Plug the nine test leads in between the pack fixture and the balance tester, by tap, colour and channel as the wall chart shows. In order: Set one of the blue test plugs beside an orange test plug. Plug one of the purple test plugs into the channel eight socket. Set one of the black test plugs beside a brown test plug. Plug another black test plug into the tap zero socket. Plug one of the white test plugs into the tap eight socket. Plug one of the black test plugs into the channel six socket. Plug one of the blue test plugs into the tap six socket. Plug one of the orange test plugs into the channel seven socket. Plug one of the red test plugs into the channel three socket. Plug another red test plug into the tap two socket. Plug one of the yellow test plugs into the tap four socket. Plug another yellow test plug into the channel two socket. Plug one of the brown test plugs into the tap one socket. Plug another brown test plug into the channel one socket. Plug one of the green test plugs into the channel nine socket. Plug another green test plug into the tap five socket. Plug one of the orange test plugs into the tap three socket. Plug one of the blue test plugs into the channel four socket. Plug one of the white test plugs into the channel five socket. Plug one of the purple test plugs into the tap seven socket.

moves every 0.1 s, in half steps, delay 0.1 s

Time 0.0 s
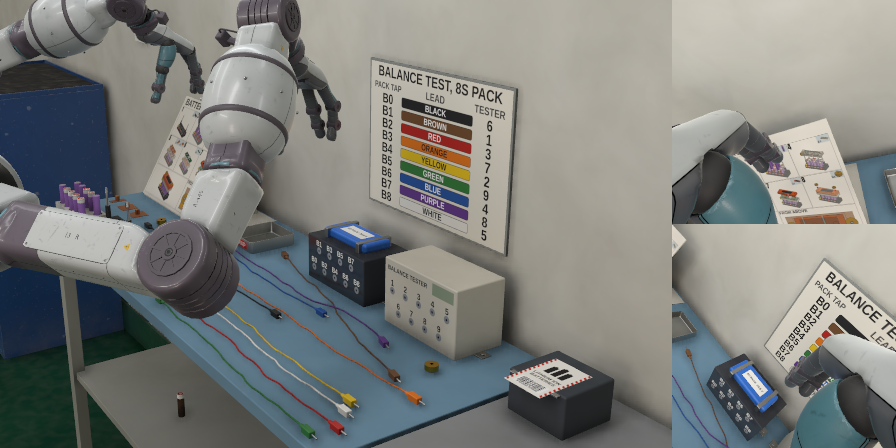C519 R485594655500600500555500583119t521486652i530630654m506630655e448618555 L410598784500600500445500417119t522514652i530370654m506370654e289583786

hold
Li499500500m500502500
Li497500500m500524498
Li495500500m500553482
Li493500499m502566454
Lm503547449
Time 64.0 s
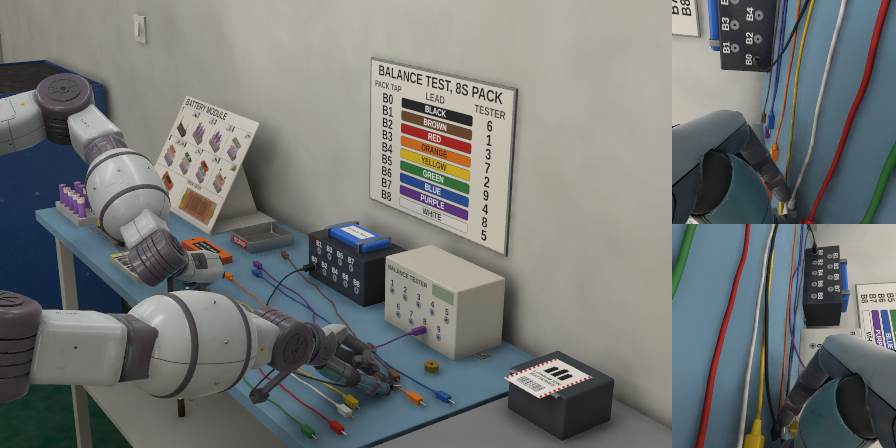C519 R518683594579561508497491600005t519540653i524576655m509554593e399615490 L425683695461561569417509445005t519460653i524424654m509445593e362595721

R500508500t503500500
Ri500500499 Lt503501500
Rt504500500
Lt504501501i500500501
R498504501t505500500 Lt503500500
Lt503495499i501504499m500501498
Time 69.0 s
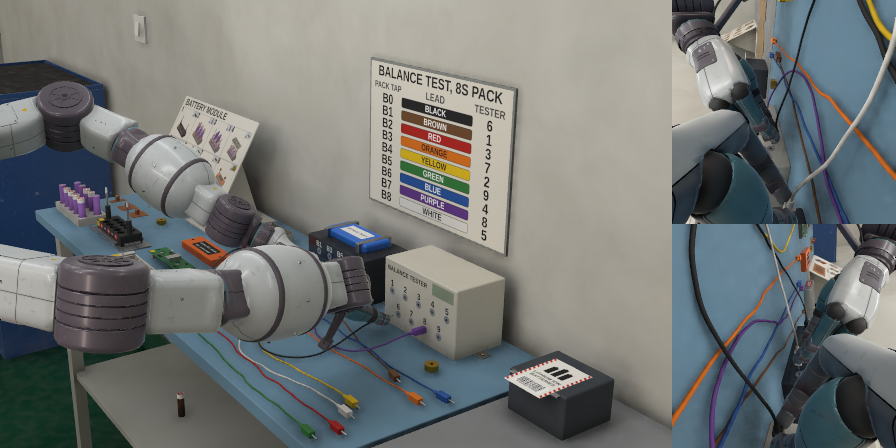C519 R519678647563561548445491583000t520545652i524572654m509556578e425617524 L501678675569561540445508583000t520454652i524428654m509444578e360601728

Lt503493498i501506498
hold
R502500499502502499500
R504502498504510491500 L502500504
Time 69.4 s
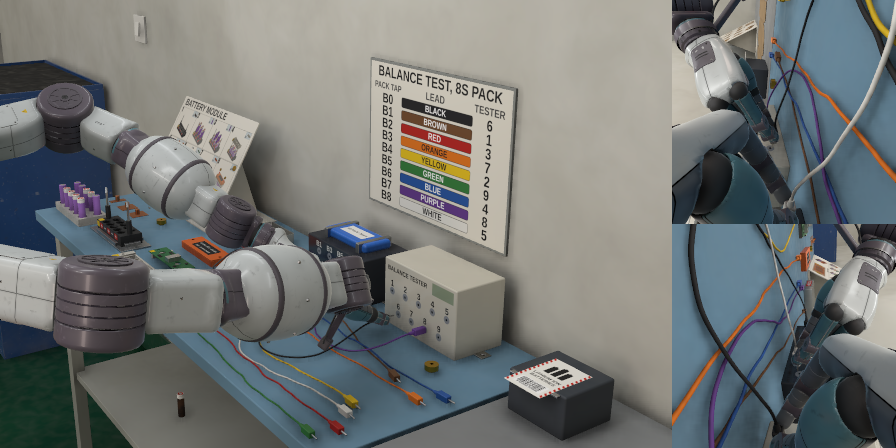C519 R519678647563561548445491583000t520545652i524572654m509556578e425617524 L502678675569561539445508583000t521455652i524427654m509444578e360601728

R505504497509514487500 L503498505
R504502498506510490500t502508498i501492498 L504498507501500497500e498498501
R505502502t502510497i501490497m500500501 L504498504
R507500505t502512496i502488496 L505500506
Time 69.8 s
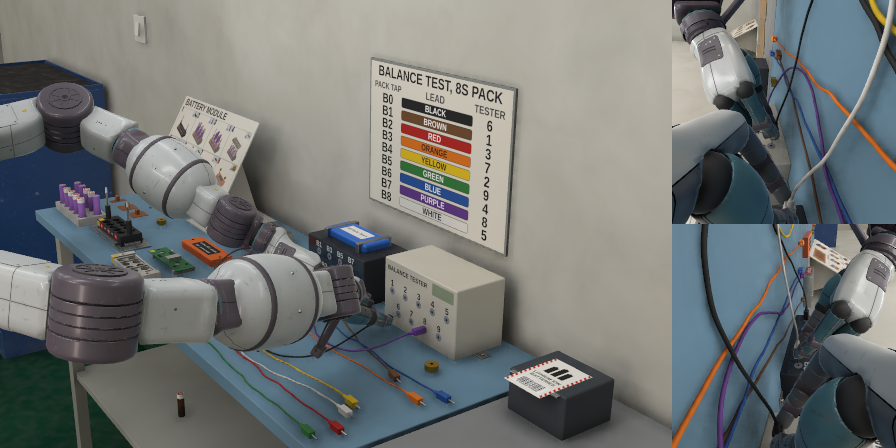C519 R521678647570555545451491587000t520545652i524572654m509556578e423619521 L503677676570560540445509583000t521455652i524427654m509444578e360601728

R508502507t502507498i501494498 L507502505
R509500509 L511502504
R507502510t502508498i501493498 L512502501
Rt501510497i501490497
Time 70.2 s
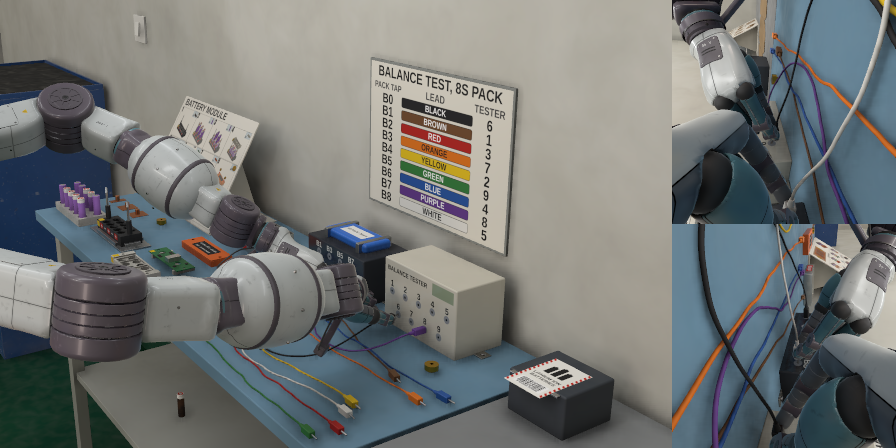C519 R522678648570555546451491586000t521545653i524572654m509556579e424620523 L504677676570560540445509583000t521455652i524427654m509444578e361601726

R504502504t501512496i502488496 Lt500492498i501509498
Rt501515495i502487495 Lt501490497i502511497
Rt502517494i503485494 Lt501488497i502513496
Rt502519494i503483494 Lt501485495i502516494
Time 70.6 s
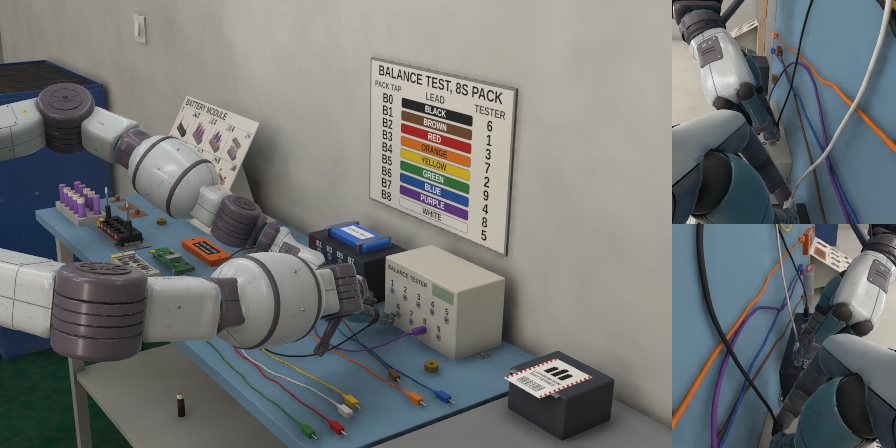C519 R522678648570555546451491587000t521545652i525571654m509556579e424620523 L504677676570560540445509583000t521454652i524428654m509444578e361601726

R504502503 Lt502483494i503518493
R498502501 Lt501482494i503519493
R495502498
R491502496
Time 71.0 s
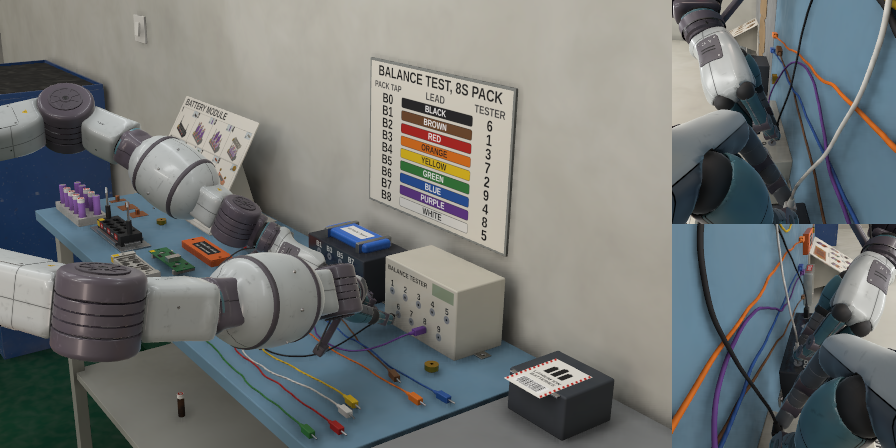C519 R521678648570555545451491587000t521546652i525572654m509556579e424619522 L504677676569560540445509583000t521454652i524428654m509444578e361601726

R491502496t502512496i502487496m500500499
R495500498t501506498i500493498
hold
hold
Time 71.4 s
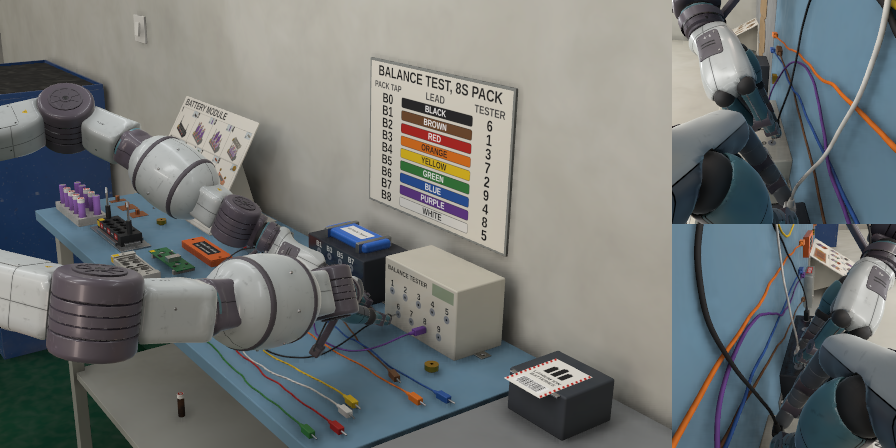C519 R520678648570555546451491587000t520545653i524572655m509556578e423619521 L504677676569560540445509583000t520454652i524428654m509444578e361601726

hold
hold
R501500497504500494500
R502498495506500490500
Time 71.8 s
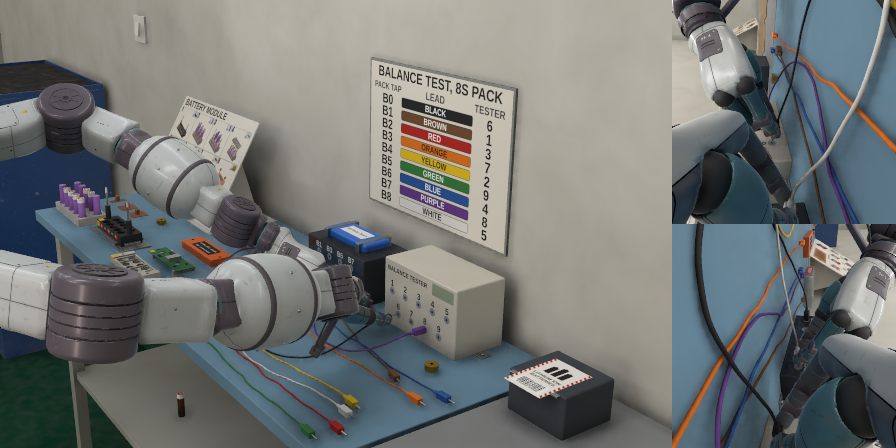C519 R520678647571553546450491586000t520545653i524572655m509556578e423620520 L504677676569560540445509583000t520454652i524428654m509444578e361601726

R504500496505500493500t502508497i501492497
R507498501t502507498i501493498
R510500506
R510502506
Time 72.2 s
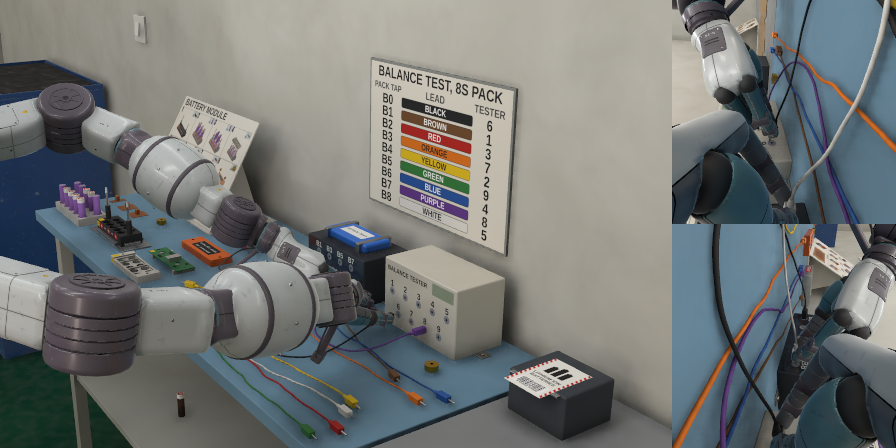C519 R521678647573550547450491586000t521545652i524572654m509556578e422623520 L504677676569560540445509583000t520454652i524428654m509444578e361601726

Rt500508498m500500501
Rt501510497i502490496
Rt500508498i501492497
Rt500510497i501490497
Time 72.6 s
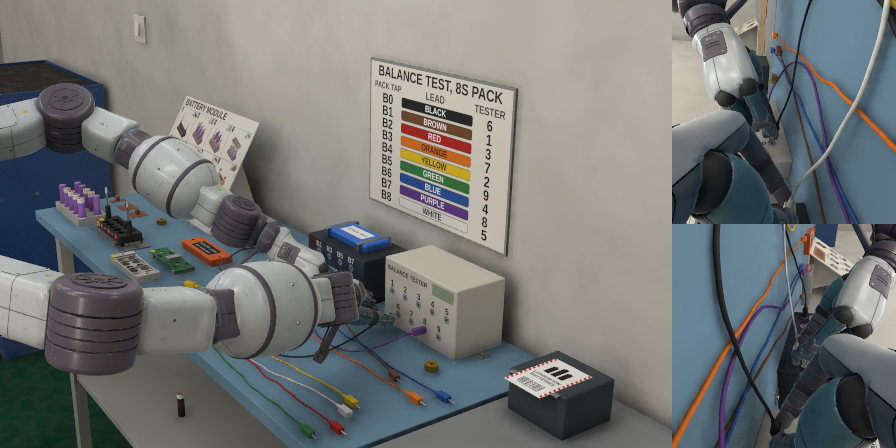C519 R522678647573550547450491586000t521545652i524572654m509556579e423623520 L504677676569560540445509583000t520454652i524428654m509444578e361601726

Rt501513496i502487496
R499502498t501515495i503485495
R496502496t501517494i503483494
R492502493t501515495i502485494
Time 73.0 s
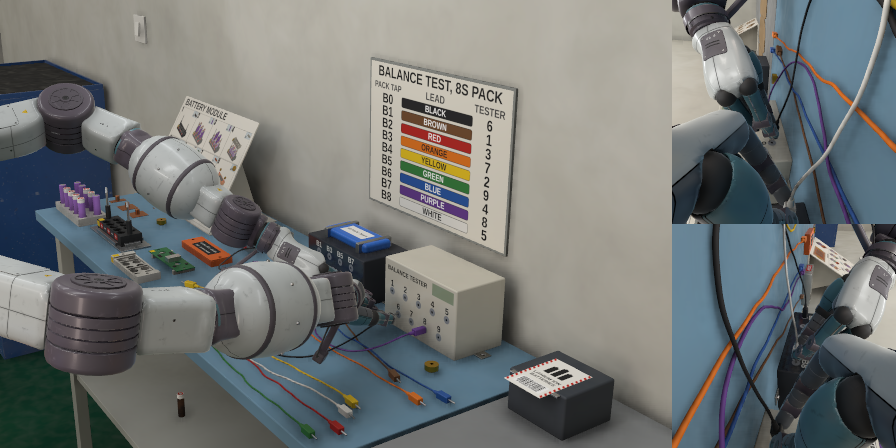C519 R521678647573550547450491586000t520545652i525572654m509556579e422623520 L504677676569560540445509583000t520454652i524428654m509444578e361601726

R490500494t502509497i501491497m500500499
R494500496t502506498i501494498
hold
R500502500
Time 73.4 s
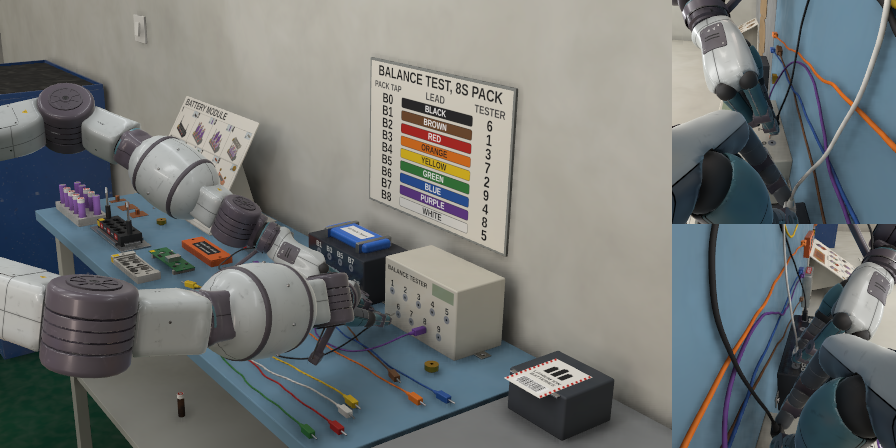C519 R520678646573550547450491586000t520545652i524572654m509556578e422623518 L504677676569560540445509583000t520454652i524428654m509444578e361601726

hold
hold
R504500503495500507500
R505500506490500516500
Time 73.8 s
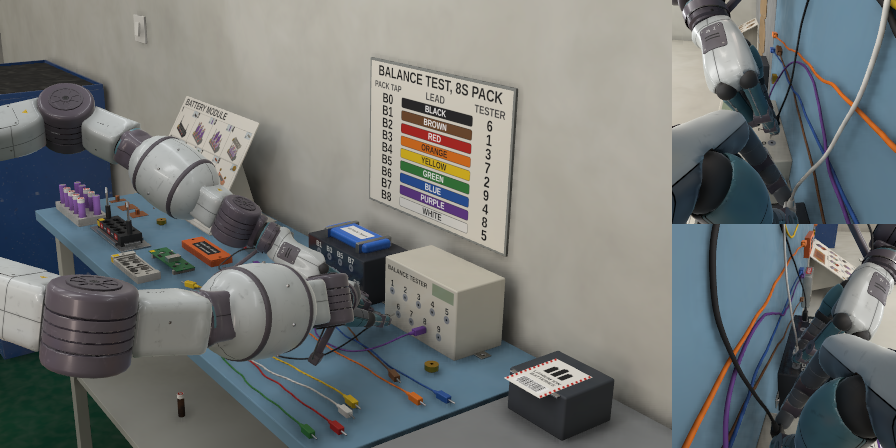C519 R520678646571553546450491586000t520545652i524572654m509556578e422621519 L504677676569560540445509583000t520454652i524428654m509444578e361601726

R506498508491500513500t501508498i501493498m500500501
R507500505t501507498
R509500504
R509500504
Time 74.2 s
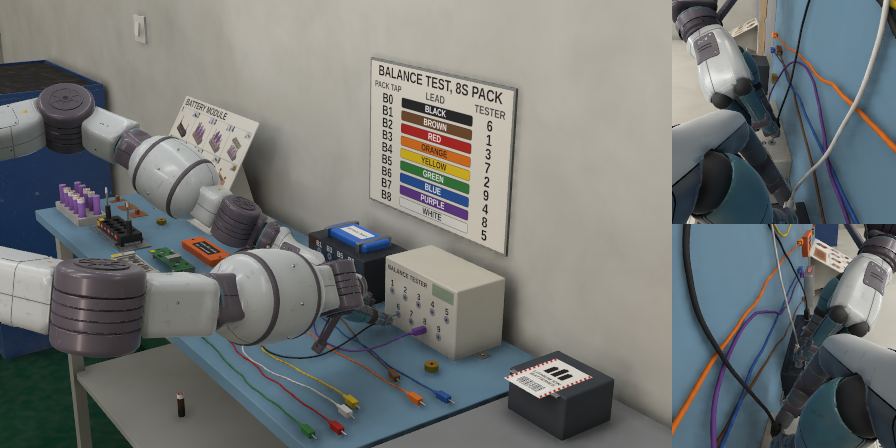C519 R521678648568558545451492587000t520545652i524572654m509556579e424618523 L504677676569560540445509583000t520454652i524428654m509444578e361601726

R509502504t502508498
R509502504
R508502503
Rt501508498i501492497
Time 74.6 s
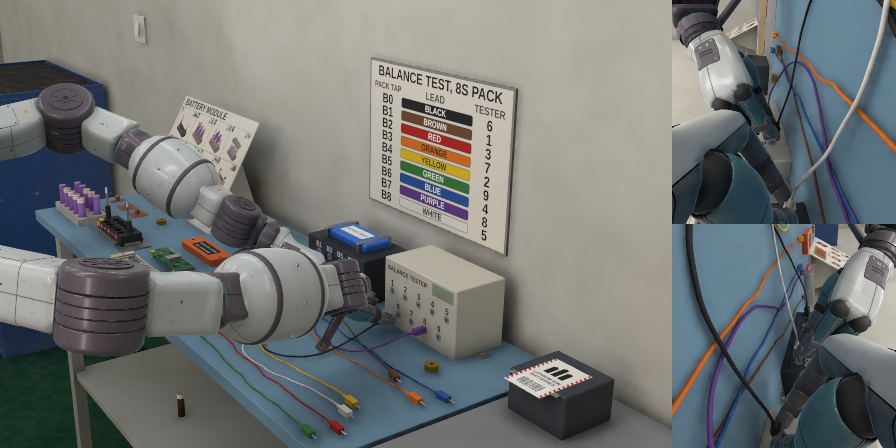C519 R522678648568558545451492587000t521545652i525572654m509556579e425618524 L504677676569560540445509583000t520454652i524428654m509444578e361601726

Rt501511497i502490496
Rt501513496i502488496
Rt501517495i502484495
R507500505t502519493i502482493 L504504504t502481493i504520492
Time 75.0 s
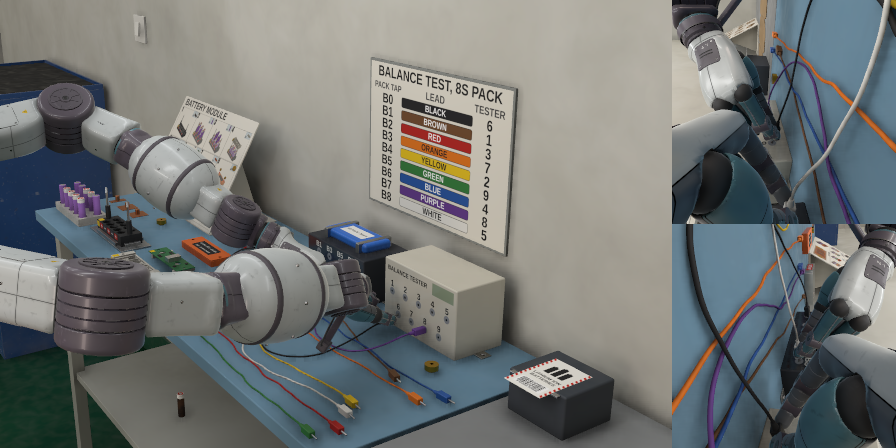C519 R523678648568558544451492587000t520546652i524572654m509556579e425618524 L504677676569560540445509583000t520454652i524428654m509444578e361601726

R512500505t502520493i503480492 L508506507
R513500507 L509506509
hold
R510504506t503520493 L507506505
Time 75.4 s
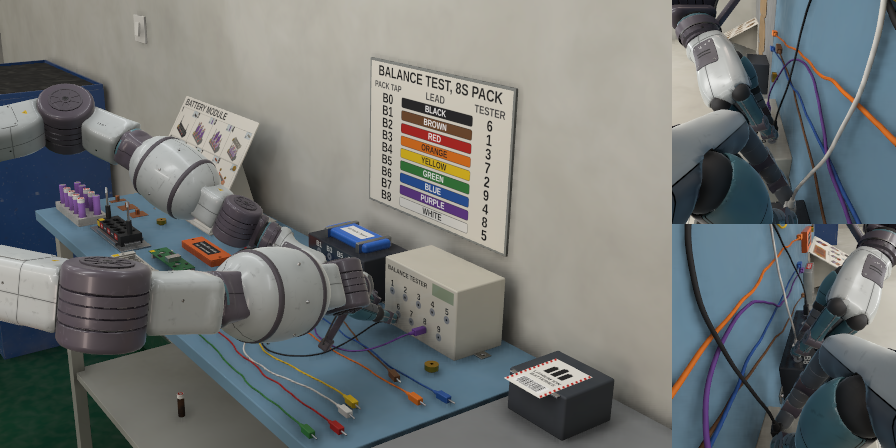C519 R523678649568558545451492587000t520546652i524571654m509556579e425618525 L505678677570560540445509583000t520454652i526428654m509444578e361601726

L510504506
R513504507 L511506508
R515506508 L513508509
R518508509 L515508513
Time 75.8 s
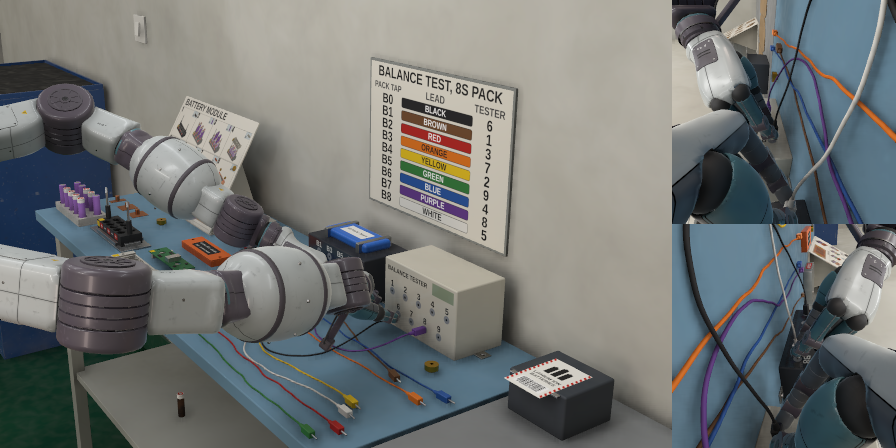C519 R524678649568558545451492587000t521546652i525571654m509556579e426619526 L505678677570560540445509583000t520454652i526428654m509444578e361602725

R521508510 L516508514
R521508512 L518510513
R523508511 L519510515
R521510510 L518510513
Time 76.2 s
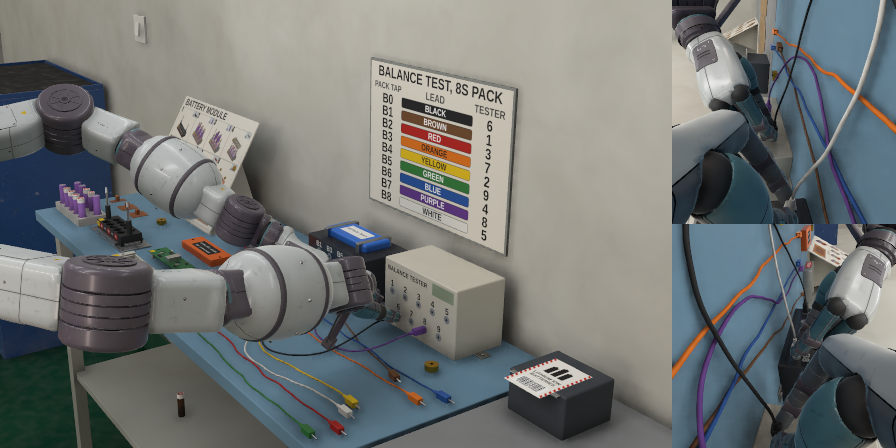C519 R525678650568558545450492586000t521546652i525571654m509556579e426619528 L506677678570560539445509583000t520453652i526428654m509444578e362602725

hold
R512508505 L511510508
R509508504 L507508505
R505506502 L504506504
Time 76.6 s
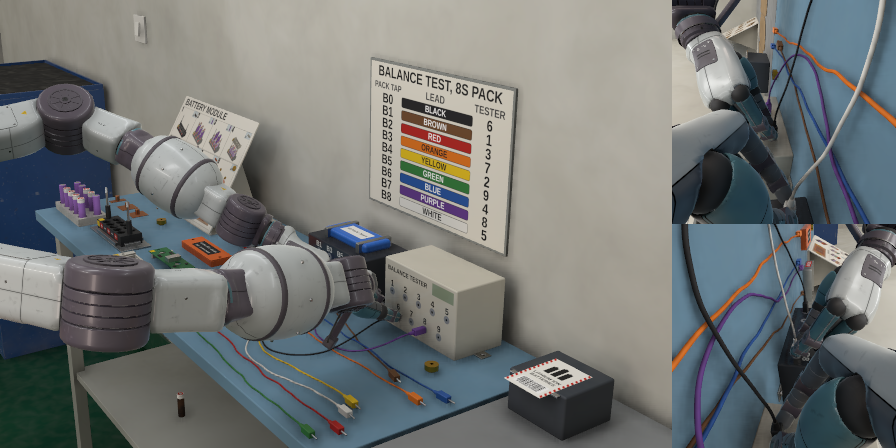C519 R525678650568558545451492587000t520545652i525571654m509556579e426619527 L506677678570560540445509583000t520453652i526428654m509444578e362602725

R503504501 L501504502t504481494
R500504500 L500504500
R500504500 L498504501
R500504500
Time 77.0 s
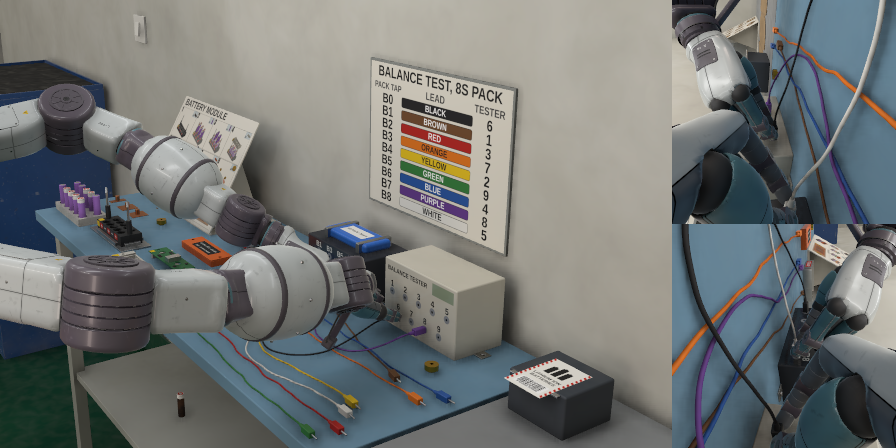C519 R525678650568558544451492587000t520545652i524571654m509556579e426619526 L506677678569560540445509583000t520453652i526428654m509444578e361601726

Rt504518494i503484494 L500504500
Rt504520493i503481493
hold
Rt503515495i502486495 Lt503486495i501516494
Rt501505499i501495499 Lt501495498i500505498
Rt500499500i501500500 Lt500501500i501500500
Ri500501500 Li501500500
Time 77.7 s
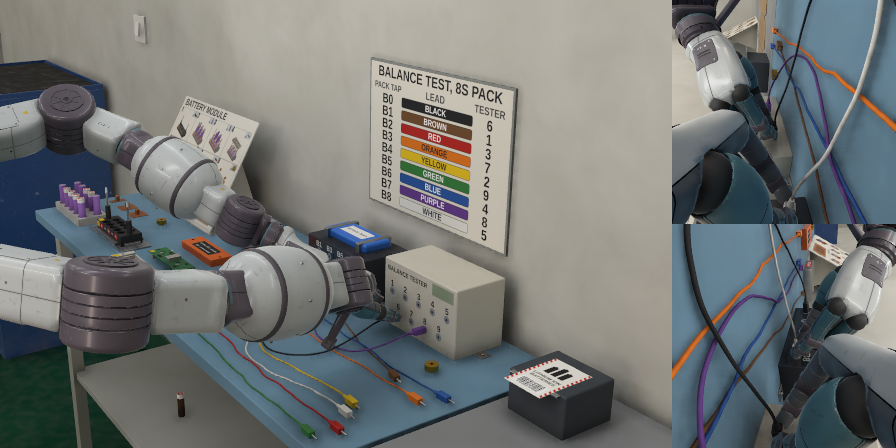C519 R525678649568558545451492587000t519544653i524572654m509556579e426619526 L506678678569560540445509583000t519454652i525426655m509444578e361601726

Rt500499500 Lt501501500i501500500
Ri500500499 Lt501501500i500499500
Rt501499500i500500499 Lt501501500
Lt501501500i500499500
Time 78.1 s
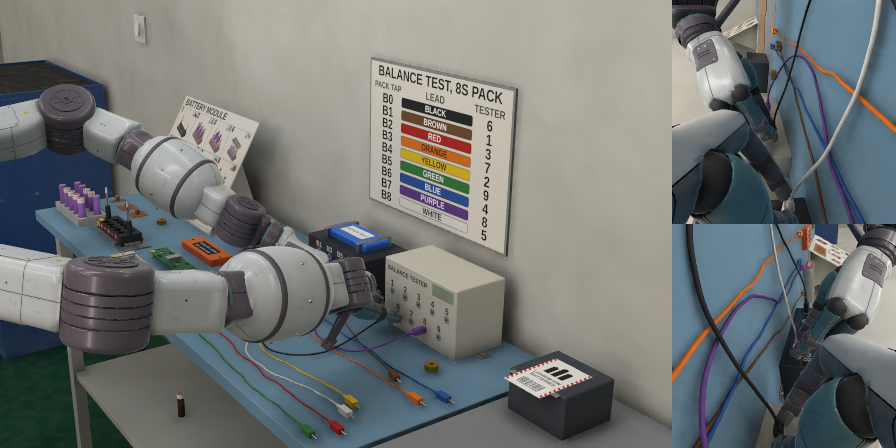C519 R525678649568558544451492587001t519543653i524574654m509556579e426619526 L506678678569560540445509583001t520456653i526425655m509444578e361602726

hold
hold
Lt500502500i499500500m500501504
Lt500503500m500501507
Re499510498 Lt501503501i498499500m500500507
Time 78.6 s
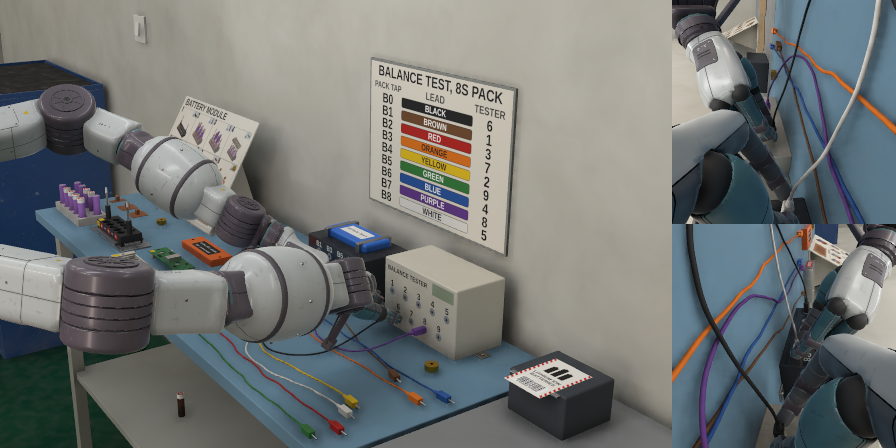C519 R525678650568558544451492587002t520542653i524574654m509556579e426619526 L506678678569560540445509583004t520459653i525425655m509445583e361602726

Re498522496 Lm500500508
Re498526496 Lm500500507
R499500503e495526494 Lm500500503
R497494499e497518495 L496496497m499501503
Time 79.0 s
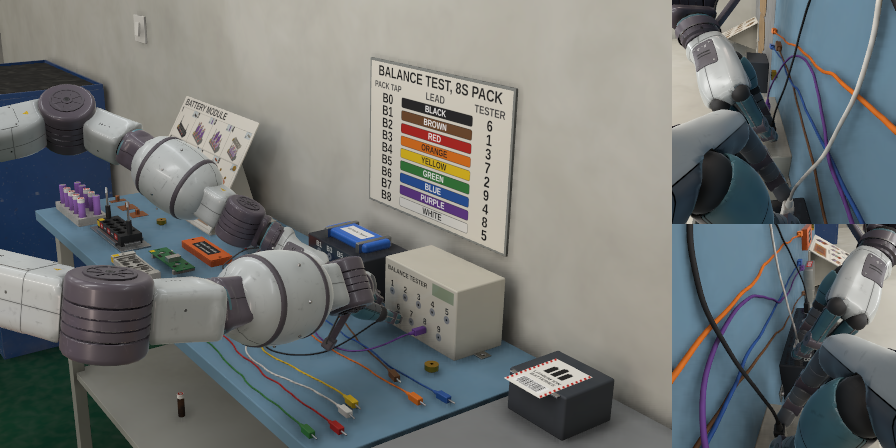C519 R525678649569558544451492587002t520542653i524574654m509556579e425623525 L506678678569560540445509583006t521460653i524424655m509445590e361602726

R489486492 L488484495
R484470477500502500500 L472468498500498500500m500500502
R477456453500508500500 L451452504500492500500m500500501
R476450438502516499500m500500501 L439452512500482500500
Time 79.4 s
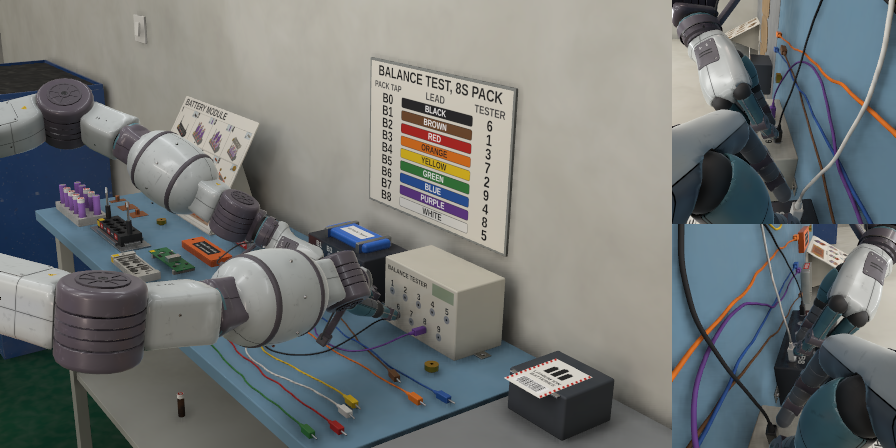C519 R521671642570558541455492589002t520542653i524574653m509556579e422621519 L499671678568560542442509581005t521460653i524424655m508446593e358597730

R482462437501524502500t501498500i500501501m500501504 L444460517500472500500
R493476445501530502500m500500506 L456478520501468502500
R500488455501530502500i499502501m500496507e476470465 L468488521501468502500e497478499
R501492462501526502500m499498508e479478472 L472492521501470502500e497480495
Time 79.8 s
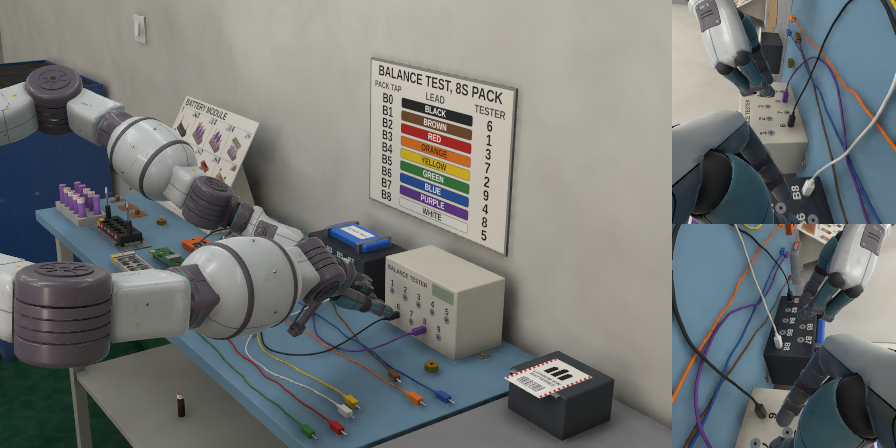C519 R520666631577558526474491596004t521540653i524575655m509553586e415613508 L489666683557560556426509566005t521460653i524424655m508446593e354592734

R500492464501524502500m499501505e483478479 L476494519500474500500e499488494
R499490467500522500500m499502505e485474483 L475496517500476500500e501490493
R499494471500522500500m500500503e487476487 L478496518501476502500
R501496470500522500500m500500502e487484488 L479498517501476502500
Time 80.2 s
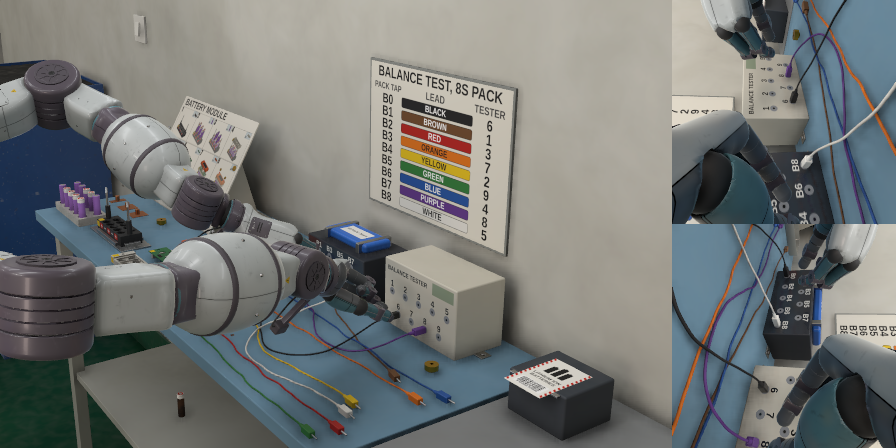C519 R520665624580558515488491599004t521540653i524576655m508555592e412609504 L484664687548560564416509554005t521460653i524424655m508446593e353589733

R504498467501526502500m500500501e489502483 L479498521500472500500
R506498463501530502500 L475500526500468500500
R508496458500532500500 L474496529501466502500
R509496455500534500500 L472498529501464502500
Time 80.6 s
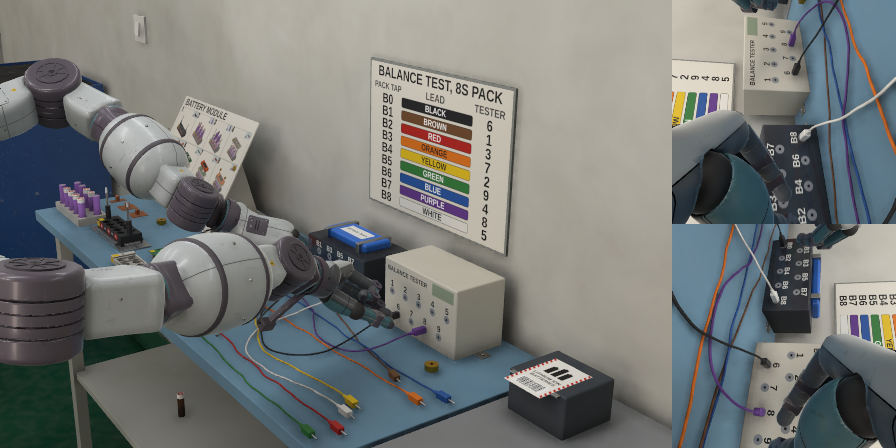C519 R521664616581559499508491599004t521540653i524576655m508555593e410611501 L478664692533561572407509535005t521460653i524424655m508446593e354589732

R511498454500538500500 L471500532501462502500e511494481
R510502457500538500500 L474504533501462502500e513496478
R511504459500538500500 L477504534502460499500
R513508458501538502500 L475508535500460500500
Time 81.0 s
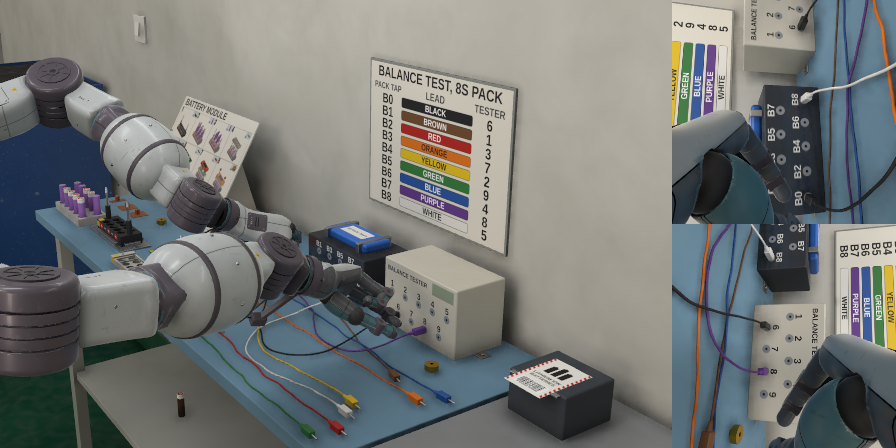C519 R523665605577560478535490593004t521540653i524576655m508555593e409613500 L471665700512561578401509508005t521460653i524424655m508446593e357589728

R515506459500536500500 L478508536501460502500
R513506460498536501500 L480510537501462502500
R513508462498538501500 L480512532501462502500e520514477
R513512464500538500500 L481512534501462502500e517516476
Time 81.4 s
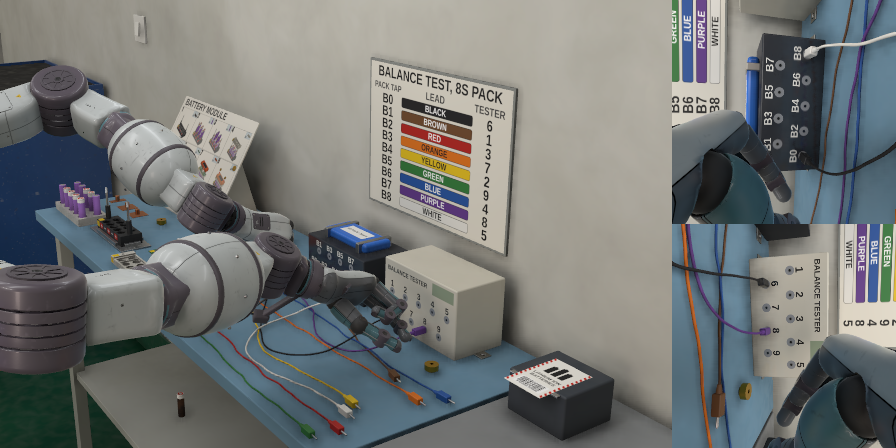C519 R526666595566561456561490579004t521540653i524576655m508555593e411612503 L465667708487561578403509477005t521460653i524424655m508446593e360592725

R514518466500538500500e521506530 L483514533500462500500e521522476
R517520467498538501500 L485518532500460500500e521538479
R515520477499534503500 L490522530501464502500e518558487
R515520481499530503500 L495522525501468502500e515568490
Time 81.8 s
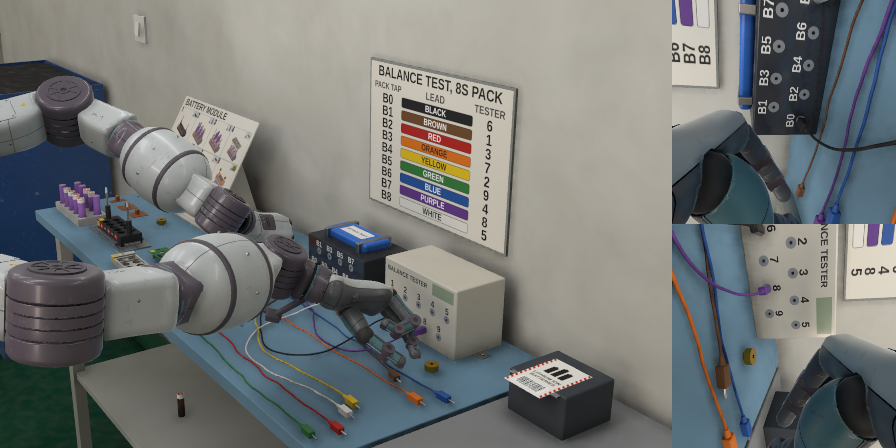C519 R529670588554561443577490563004t521540653i524576655m508555593e416613509 L461670714469562572411509455005t521460653i524424655m508446593e363600722

R510522488498522501500 L497522517503478501500e510558493
R505522493 L498522510502490499500e507540496
R503514496 L498516505502496499500e501524502
R502504499
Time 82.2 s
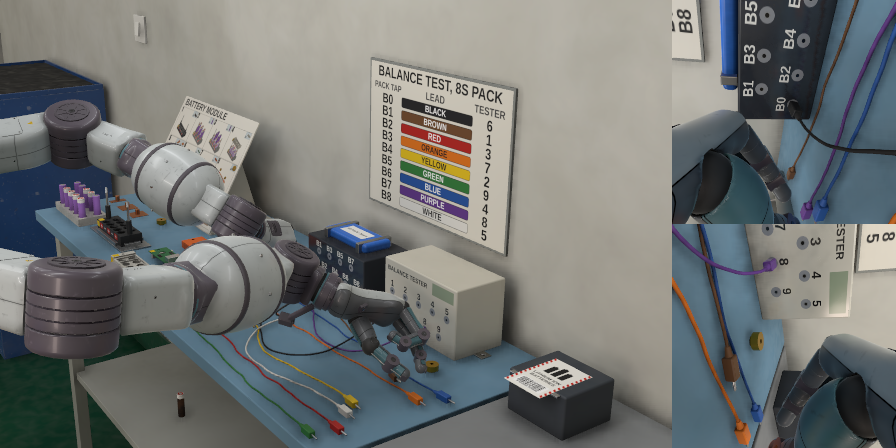C519 R530674586548561437583491555004t521540653i524576655m508555593e419614513 L461674716462562569417509445005t521460653i524424655m508446593e364609721

hold
hold
R496518502 L500514500500502500500e498518505
R495532503 L498526501500504500500e499526507
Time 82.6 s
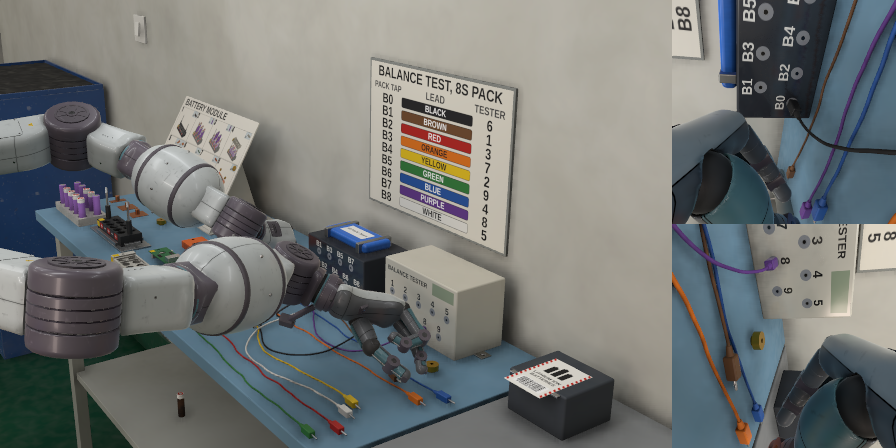C519 R530676586548561437583491555004t521540653i524576655m508555593e419614514 L460676716462562569416509446005t521460653i524424655m508446593e364610721

R496536502 L499532503
R500530500 L501528502
R500522500 L500524500
R500518500 L499518498e499526503
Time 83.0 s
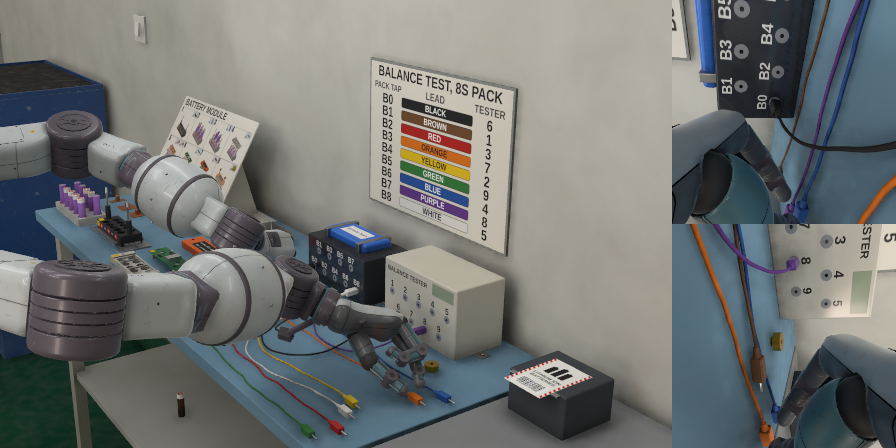C519 R530681587548561437583491555004t521540653i524576655m508555593e419615515 L460681716463561570416509447005t521460653i524424655m508446593e364615722

R500516500 L500516500
R500514500 L500516500
R501508502 L500508500
hold
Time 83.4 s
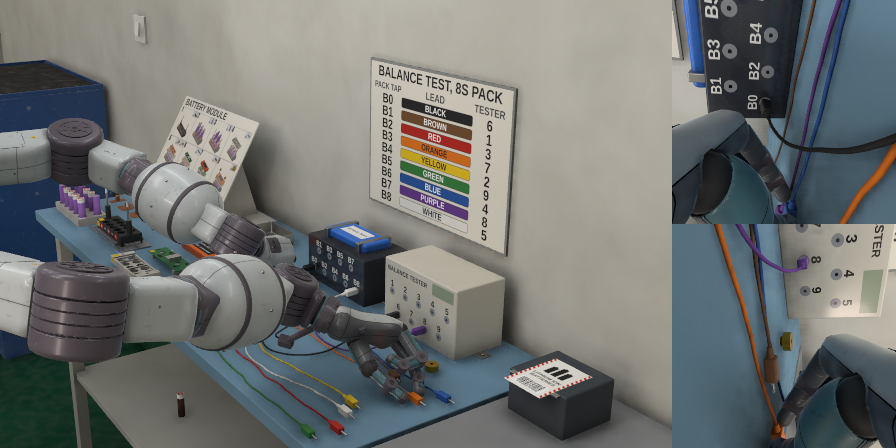C519 R530684587548561437583491555004t520541653i524576655m508555593e420616515 L460683716463561570416509447005t520460653i524424655m508446593e364618722

Rt501499501 Lt502501500
Rt502499501 Lt503501500
Rt502500500i500499500 Lt502498500i500501500
Rt501504500i500496500 Lt502495500i501504500
Rt501505500
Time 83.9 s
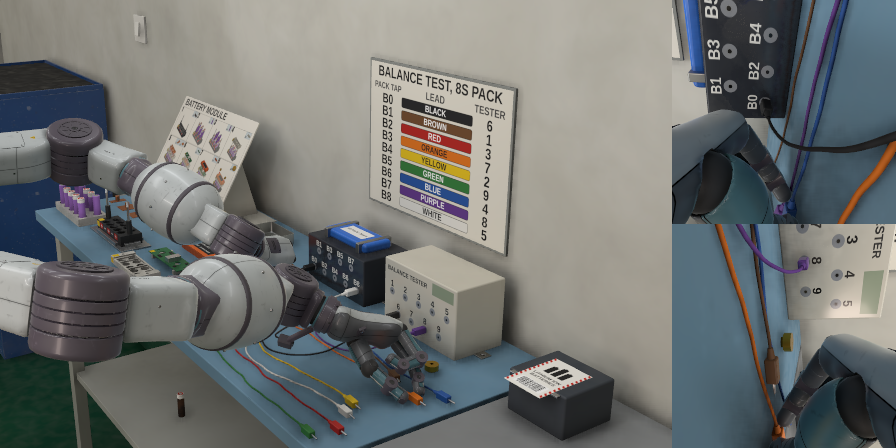C519 R530684587548561437583491555003t520541653i524575655m508555593e420616515 L460683716463561570416509447004t520459653i524424655m508446593e364618722

Ri500495500 Lt502495500i501505500
Rt501500500i500499500 Lt501495500i501506500
Rt502507498i501492498m500500499 Li501507500
Rt503515495i503486495m500499496 Lt501496499i501507498
